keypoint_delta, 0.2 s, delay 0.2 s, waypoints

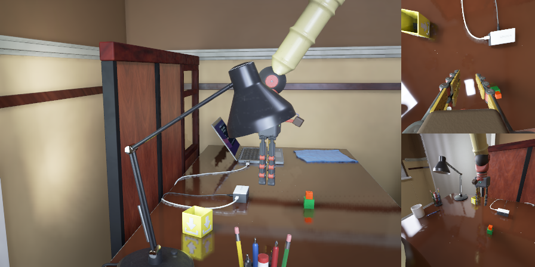R 198 310 1053, -1 100 0, 34 0 94, 42. Camera 1187, 0 17 99, 100 1 0

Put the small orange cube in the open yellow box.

R590501546509499497498499501
